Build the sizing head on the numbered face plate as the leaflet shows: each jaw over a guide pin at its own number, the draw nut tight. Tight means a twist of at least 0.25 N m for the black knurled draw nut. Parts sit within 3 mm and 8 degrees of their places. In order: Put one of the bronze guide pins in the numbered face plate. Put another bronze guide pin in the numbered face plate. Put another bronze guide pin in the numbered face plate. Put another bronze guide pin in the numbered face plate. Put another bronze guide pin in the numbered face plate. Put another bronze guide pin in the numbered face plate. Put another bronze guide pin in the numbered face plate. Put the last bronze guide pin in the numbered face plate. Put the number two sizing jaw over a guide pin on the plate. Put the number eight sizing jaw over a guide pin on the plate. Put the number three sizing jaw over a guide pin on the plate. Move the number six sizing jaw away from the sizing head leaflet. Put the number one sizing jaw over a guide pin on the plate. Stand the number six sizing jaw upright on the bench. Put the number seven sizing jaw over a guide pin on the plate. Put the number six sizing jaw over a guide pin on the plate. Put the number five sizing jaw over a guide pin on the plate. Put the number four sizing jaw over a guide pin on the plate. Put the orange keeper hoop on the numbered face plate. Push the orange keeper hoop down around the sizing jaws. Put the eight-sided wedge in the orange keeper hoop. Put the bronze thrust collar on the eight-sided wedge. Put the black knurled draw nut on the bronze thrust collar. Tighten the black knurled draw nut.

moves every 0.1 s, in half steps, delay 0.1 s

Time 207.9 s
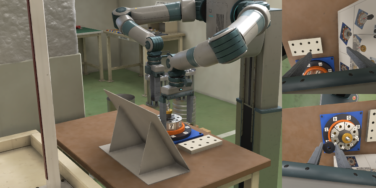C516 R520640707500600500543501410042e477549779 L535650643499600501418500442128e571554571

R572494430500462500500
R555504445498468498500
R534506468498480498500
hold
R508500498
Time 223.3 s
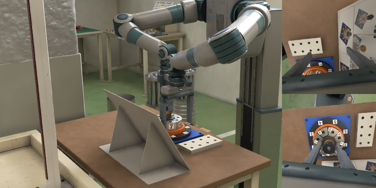C516 R529649698500600500552500414054e479555762 L535650643499600501418500442128e571554571

R502498504500362500500
R502498502500362500500
R502498502500362500500
R500498502500364500500
R502498502500394500500
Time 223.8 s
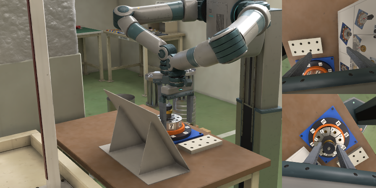C516 R529649698500600500600500495054e480545757 L535650643499600501418500442128e571554571

R502498504500436500500
hold
R500498504500492500460
R502498502500498500460
R502498502500500500460
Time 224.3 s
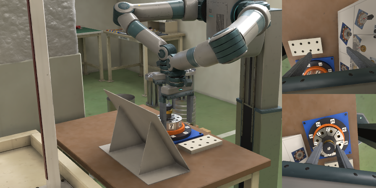C516 R528649699500600500597500523041e480542755 L535650643499600501418500442128e571554571

R502498502500500500490
R502498502500502500490
R502498502500532500490
R502498502500574500500e499524512
R502498502500612500500
R502498502500632500500
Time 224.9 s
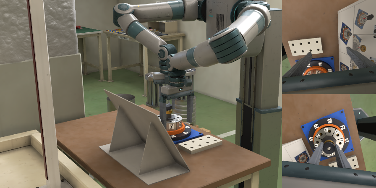C516 R528649699500600500600500491041e479545757 L534649643499600501418500442128e571554571

R502498502500638500500e499546522
R502498502500640500500
R502498502500640500500
R500498502500642500500
R500498502500642500500
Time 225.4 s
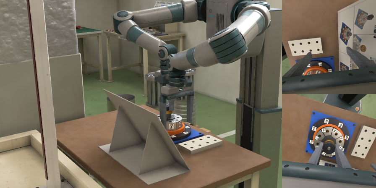C516 R529649698500600500538500408041e479555762 L535650643499600501418500442128e571554571

R500498502500642500500e503548524
R500498504500640500500
R500498504500640500500
R500498504500640500500
R500498504500642500500
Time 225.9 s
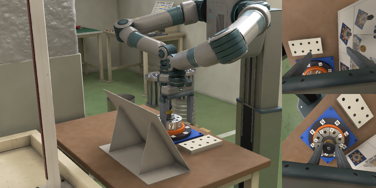C516 R529649698500600500452500412041e481566766 L535650643499600501418500442128e571554571

R500498504500642500500e511548519
R500498504500642500500
R502496504500640500500
R502496506500640500500
R502496506500640500500
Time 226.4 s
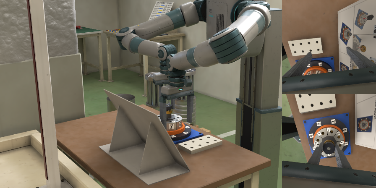C516 R528649698500600500400500493041e483577770 L535650643499600501418500442128e571554571

R502496506500640500500
R502496506500642500500e521552515
R502496506500642500500
R504496506500642500500
R504496504500640500500
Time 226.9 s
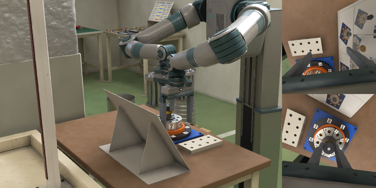C516 R528650698500600500440500580041e488588773 L534650643499600501418500442128e571554571

R504496504500640500500
R504496504500640500500
R504496504500640500500e534558504
R504496504500638500500
R504496504500608500500
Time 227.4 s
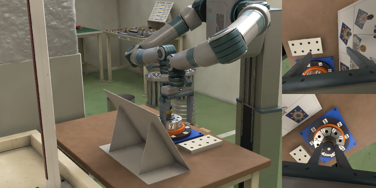C516 R528650699500600500535500594041e495601774 L535650643499600501418500442128e571554571

R504496504500566500500
hold
hold
hold
hold
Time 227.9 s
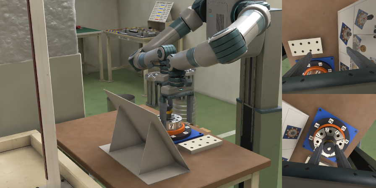C516 R528650699500600500560500580041e498605774 L535650643499600501418500442128e571554571

R504496502500498500513
hold
R504496502
hold
R502498502500496500500e494490500
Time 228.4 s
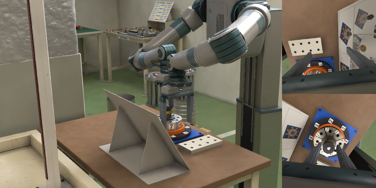C516 R529649699500600500560500580054e498605774 L535650643499600501418500442128e571554571

R502500502500482500500e480470501
R502502502500458500500e466450500
R500500502500424500500
R500500502500394500500
R500498502500374500500
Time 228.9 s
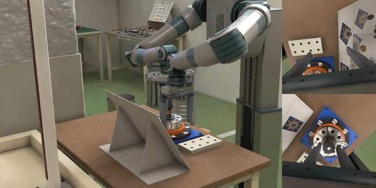C516 R528650698499600500519500598054e492596773 L535650643499600501418500442128e571554571

R502498504500366498500
R502498504500364498500e468436496
R502498504500364498500
R500498502500362498500
R502498502498364498500
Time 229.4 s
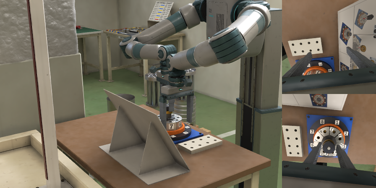C516 R529650699500600501430499571054e486584771 L535650643499600501418500442128e571554571

R502498502498366500500
R502498504498366500500
R500498504500366500500e485458491
R500496502500364500500
R502498502500364500500
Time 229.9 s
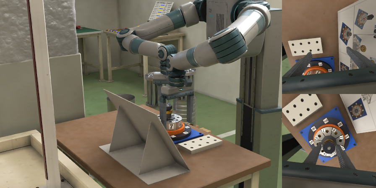C516 R528650699499600500401499484054e483574769 L535650643499600501418500442128e571554571

R502498502500362500500
R502498502500362500500
R502498502500362500500
R502498502500364500500
R500498504500364500500e491442480
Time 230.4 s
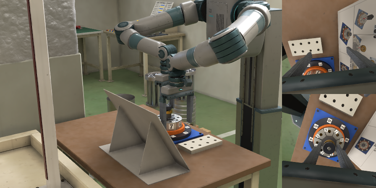C516 R529650698499600500449499414054e480565766 L535650643499600501418500442128e571554571

R500498504502364500500
R500498504502362500500
R502498502500362500500
R502498502500362500500
R502498504500362498500
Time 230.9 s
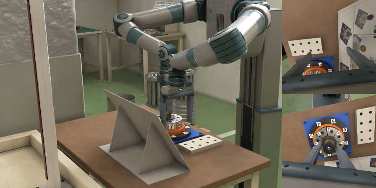C516 R528650698499600500543500410054e479554761 L535650643499600501418500442128e571554571

R502498504500364500500
R500498502500364500500
R500498502500364500500e503448474
R500498502500362500500
R502498502500372500500
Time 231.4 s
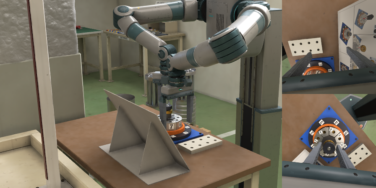C516 R528650698500600500599500484054e480544756 L535649643499600501418500442128e571554571

R502498504500410500500
hold
R502498504500482500500
R502498502500494500460
R502498502500498500460
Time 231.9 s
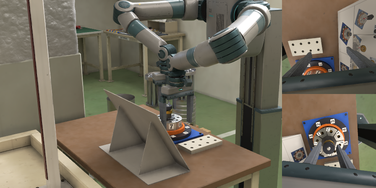C516 R528650699500600500597500524042e480540754 L535650643499600501418500442128e571554572

R502498502500500500460
R502498502500500500490
R502498502500510500490
R502498502500548500490
R502498502500592500500
R502498502500622500500e495540524
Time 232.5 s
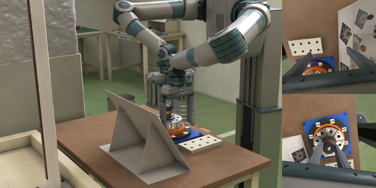C516 R528650699500600500599500511041e480542755 L535650643499600501418500442128e571554571

R502498502500636500500
R502498502500640500500
R502498502500640500500
R502498502500640500500e501548522
R500498502500640500500
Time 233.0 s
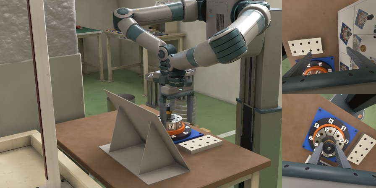C516 R529650699500600500566500425042e479552760 L535650643499600501418500442128e571554571

R500498502500640500500
R500498504500642500500
R500498504500642500500
R500498504500642500500e507550522
R500498504500640500500
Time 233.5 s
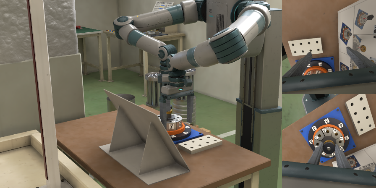C516 R529650698500600500473500404042e480563765 L535650643499600501418500442128e571554571

R500498504500640500500
R500496504500640500500
R500496504500642500500e513550517
R502496506500642500500
R502496506500640500500
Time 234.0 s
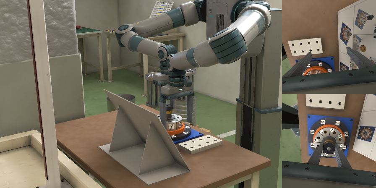C516 R528650698500600500402500480042e483574769 L534650643499600501418500442128e571554571

R502496506500640500500
R502496506500640500500
R502496506500642500500e521552515
R502496506500642500500
R504496506500640500500
